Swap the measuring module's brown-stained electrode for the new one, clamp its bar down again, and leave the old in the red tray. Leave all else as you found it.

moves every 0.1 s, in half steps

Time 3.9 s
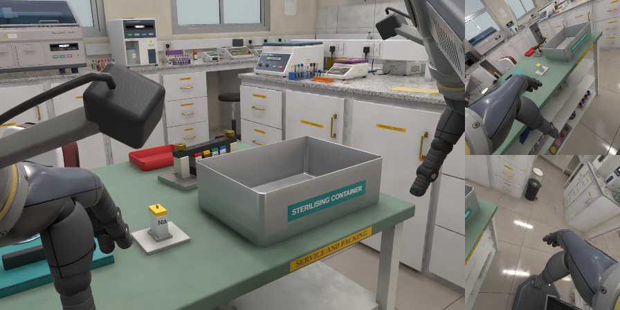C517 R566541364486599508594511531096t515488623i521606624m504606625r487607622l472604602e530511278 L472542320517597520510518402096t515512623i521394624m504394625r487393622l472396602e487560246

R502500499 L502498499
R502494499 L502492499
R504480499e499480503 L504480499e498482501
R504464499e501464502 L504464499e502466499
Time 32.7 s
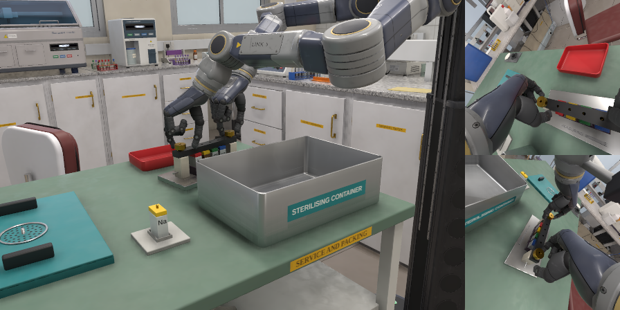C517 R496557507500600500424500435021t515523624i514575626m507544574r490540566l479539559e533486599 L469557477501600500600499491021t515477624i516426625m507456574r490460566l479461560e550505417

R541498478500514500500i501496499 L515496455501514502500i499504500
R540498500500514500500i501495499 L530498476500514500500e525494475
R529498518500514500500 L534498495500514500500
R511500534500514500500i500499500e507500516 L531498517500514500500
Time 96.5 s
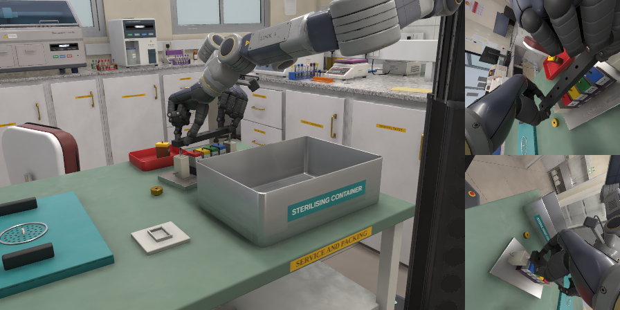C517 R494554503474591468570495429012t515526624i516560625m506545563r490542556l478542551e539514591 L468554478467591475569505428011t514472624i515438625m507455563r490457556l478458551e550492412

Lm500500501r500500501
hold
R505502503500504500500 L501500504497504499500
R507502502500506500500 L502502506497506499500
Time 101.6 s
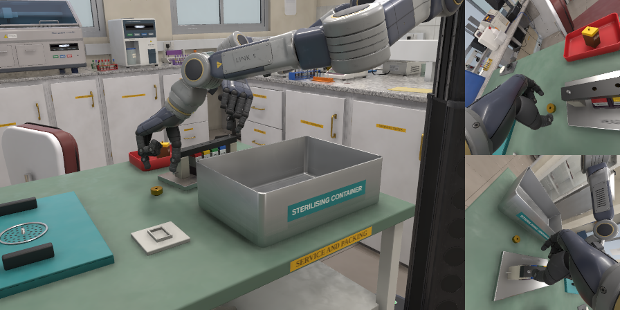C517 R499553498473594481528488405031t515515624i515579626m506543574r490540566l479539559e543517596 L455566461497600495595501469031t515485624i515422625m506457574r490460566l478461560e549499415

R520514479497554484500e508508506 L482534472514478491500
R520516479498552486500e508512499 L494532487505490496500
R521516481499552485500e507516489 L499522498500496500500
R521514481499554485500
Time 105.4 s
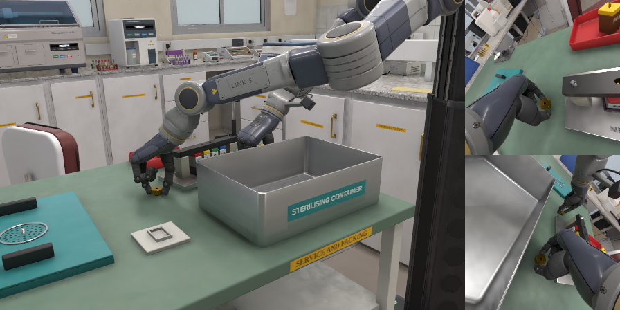C517 R512578485500600500413500450012t515527625i515565626m506543574r490540566l479539559e553535575 L454577459500600500597500476012t515473624i515436626m506457574r490460566l478461560e548506420

R501482504501498502500t500509497i501491497m500500497r500500497l500500498 L503482503t501487497i502511497
R500464506501496502500t501511497i502489497 L504462505500496500500t501488497m500500497r500500497l501499497
R489450516500486500500m500500497r500500497l501500497 L511444515501486502500t501488497m500500497r500500497l501499497e496468487
R478444530500474500500t501512497i502489497m500500497r500500497e476472537 L521434527498476501500i501511497m500500497
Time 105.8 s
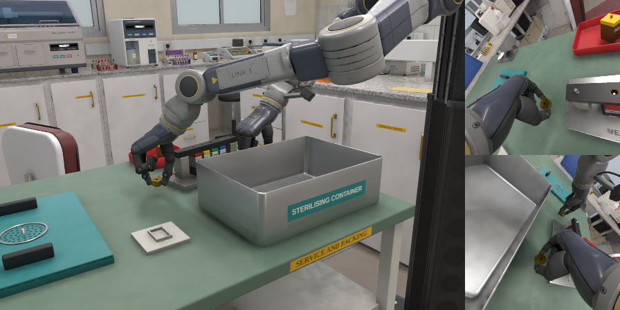C517 R510571486500600500416500446010t515529624i516564625m506543571r490540563l479539557e551533576 L454571460500600500598500481010t515472624i516437625m506456570r490460562l479460556e548502418

R468442544500462500500i501489497m500500497l501501498 L528432539499464498500m500500497r500500497l500500498
R460442551499454498500m500500497r500500497l500500498 L532436546500454500500
R458440552499452498500 L535436550500450500500m500500497r500499497l500500498
R460444551500452500500t501511497m500500497r500501497l500500498 L534440548500452500500
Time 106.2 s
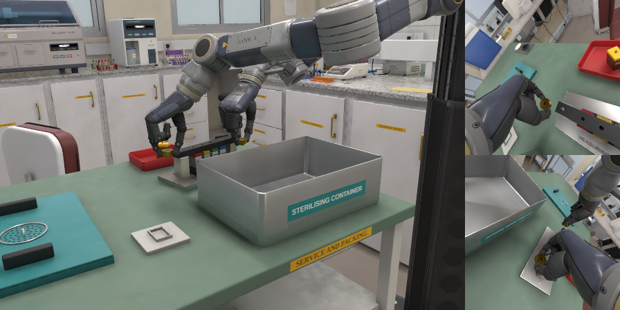C517 R502558496500600500438500422010t515529624i516564625m506544567r490540560l479539554e546525587 L461556469500600500599500513010t515472624i515437625m506456567r490460559l479460553e545496418

R464456545500458500500 L530460541500458500500m500500497l500499498
R472470537500466500500m500500497r500501498l500501498 L526484534499466498500r499499498e471492535
R484494522500478500500 L515506520499480498500
R494516508 L507520508m500499499r500499499l500499499
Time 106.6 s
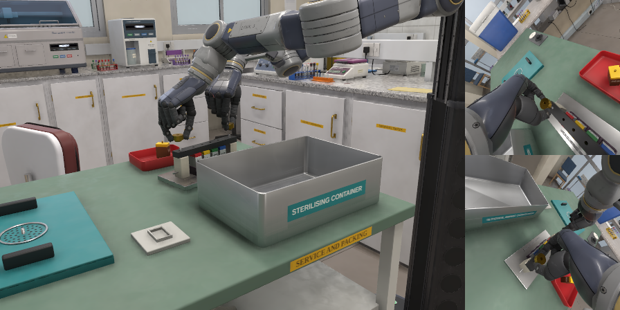C517 R495552504500600500460500408010t515529624i515564625m507544564r490541557l478540552e543519592 L465552476500600500593500537010t515472624i515437625m506456564r490459556l478459551e540494424

R501514502m500501499r500501499l500501499 L505516503
R504504501500500500500 Lm500499499r500498499
hold
Rm500501499r499501499
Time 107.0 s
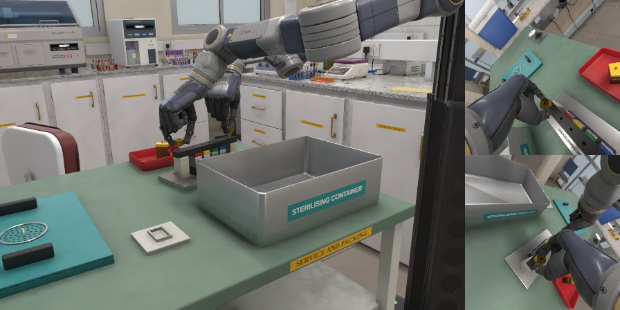C517 R495554504500600500461500408011t515529624i515564625m507545563r490542556l478541551e544520592 L466554476500600500593500537011t515472624i515437625m506455563r490457555l478459551e540495424

R503500501
R503502503 L503500501
R506504506 L504502501
R508504506 L506504500
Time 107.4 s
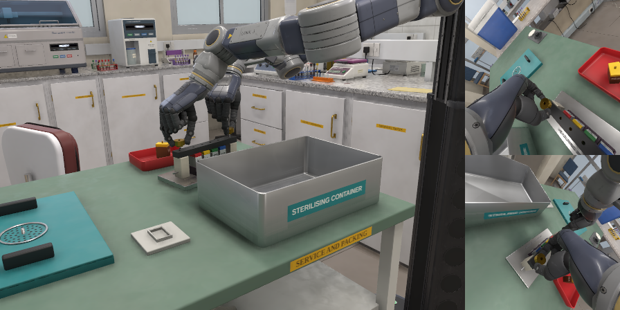C517 R495555505500600500460500408011t515529624i515564625m507545562r490542556l478541551e544521593 L466555476500600500593500537011t515472624i515437625m506455563r490457555l478459551e540496424

R505502503 L504504501
R503504501 L503504501
R502506499 L503504501
R502504499 L503504501
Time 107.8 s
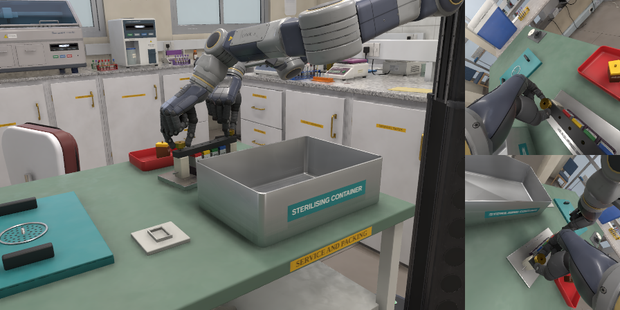C517 R495556505500600500460500408011t515529624i515564625m507545562r490542556l478541551e545522593 L466556476500600500593500537011t515472624i515437625m506455563r490457555l478459551e540496424

R503502501 L503502501
R503502501498508501500e501498504 L503500501498510501500
R503502501500520500500 L503502501500522500500
R503502501500538500500 L503500501500536500500
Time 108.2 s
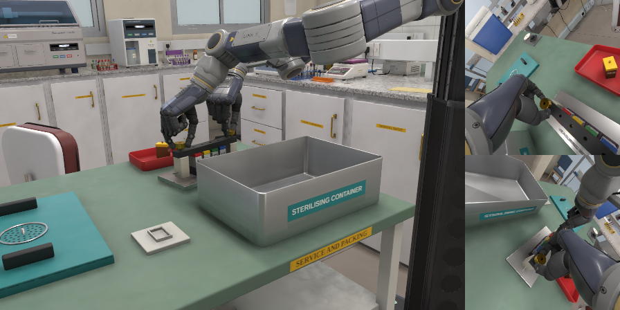C517 R495556505500600500451500413011t515529624i515564625m507545562r490542556l478541551e545522593 L466556476500600500596500526011t515472624i515437625m506455563r490457555l478459551e541496423

R503502501500550500500 L503500501500550500500e520492470
R503502501500556500500 L503500501500556500500
R504502501500558500500 L503500501500556500500
R504502501500556500500 L503500501502556499500e515492480
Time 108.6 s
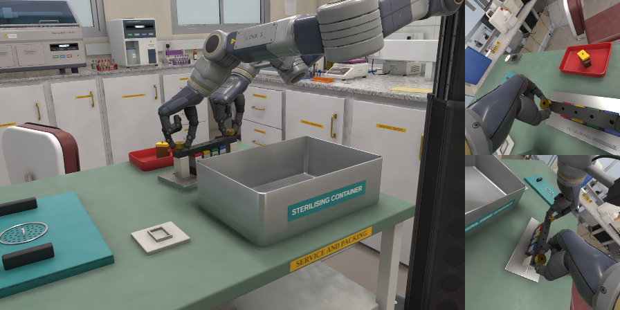C517 R495557504499600499419499441011t514529624i515564625m507545562r490542556l478541551e548525591 L466556476500600499599500485011t515471624i515436626m506455563r490457555l478459551e546495416

R503502501502556499500 L503500503502556499500
R504502501502558499500 L503500503500556500500
R504502501500558500500e491502461 L503500503500556500500
R504502501500556500500 L504500501500558500500
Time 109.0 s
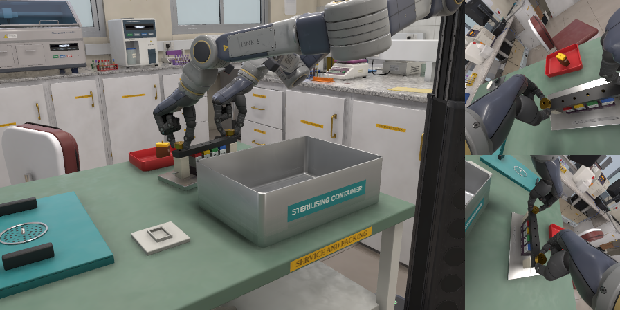C517 R495557504499600499402499480011t514529624i515564625m507545562r490542556l478541551e547527583 L466556476500600500584499445011t515471624i515436626m506455563r490457555l478459551e548494414

R504502501500554500500t504511498r500501500 L505500503500556500500
R504502501502544499500 L505500503500542500500
R504500501502528499500 L505500503500528500500
R504498501500514500500 L505496503500516500500
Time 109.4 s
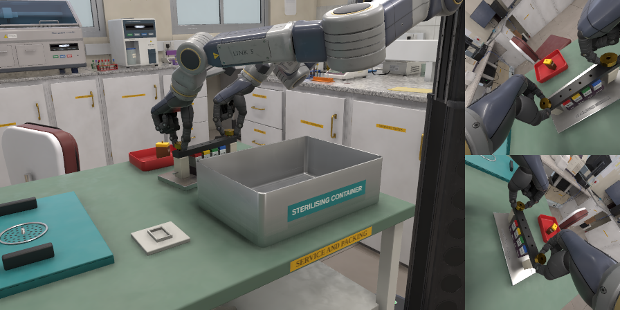C517 R495556504499600500400499508011t515529624i515564625m507545562r490543556l478541551e546527575 L466556477500600500565500424011t515471624i515436626m506455563r490457555l478459551e548498416

R504496501 L505494503
R504494501 L505492503
R504492501 L504490501
R504492501 L504490501
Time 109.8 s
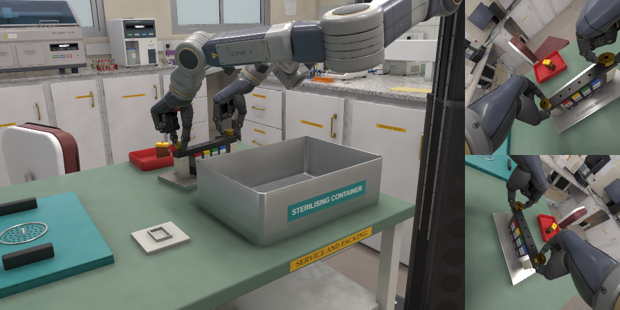C517 R495556504500600500400500509011t515529624i515565626m507545562r490543556l478541551e545527575 L466556477501600500564500423011t515471624i515436626m506455563r490457555l478459551e548498416

R504492501500500500500
hold
hold
R505498503 L505496503
hold
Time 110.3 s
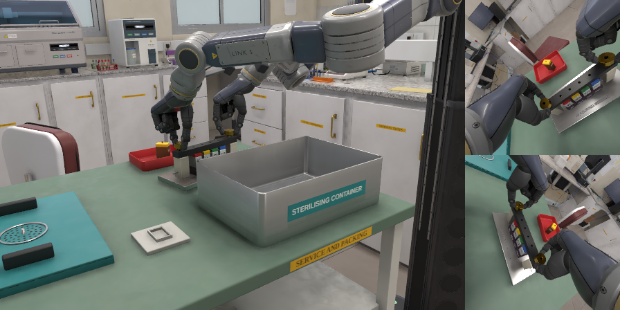C517 R495556504500600500400500509011t515530624i515565626m507545562r490543556l478541551e545527575 L466556477500600500564500423011t515471624i515436626m506455563r490457555l478459551e548499416

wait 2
Rt502506498i501493498 Lt501494499i501508498
Rt500501500i500499500 Lt500499500i500501500
Rt500499500i500501500 Lt500501500i500499500
Rt500497500i500502500 Lt500502500i500498500
Rt500496500i500503500 Lt500504500i500497500
